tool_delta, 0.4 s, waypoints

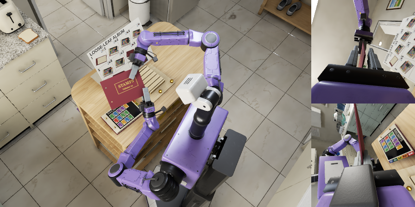R -89 1148 821, -34 50 -80, -34 73 60, 8. L -21 1210 781, -20 -68 71, -34 73 60, 30. Base. Camera 1453, 3 87 50, 100 -3 0

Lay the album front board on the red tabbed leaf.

R500500500500500500492 L500500526500500500500 B500500500
